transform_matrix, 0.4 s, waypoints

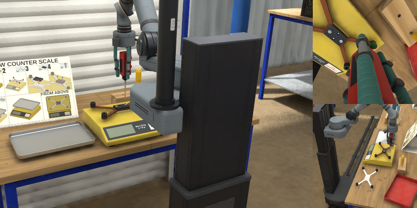R 598 -9 222, 0 -2 -100, 100 2 0, 49. Base. Camera -966 716 768, 80 -46 -37, -49 -87 3
matrix: -0.016 1.000 0.004 0.598 1.000 0.016 -0.017 -0.009 -0.017 0.004 -1.000 0.222; gripper: 0.049
base: 0.000 0.000 0.000

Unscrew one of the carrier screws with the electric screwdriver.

matrix: -0.016 1.000 -0.014 0.539 1.000 0.016 -0.023 0.015 -0.022 -0.014 -1.000 0.227; gripper: 0.039
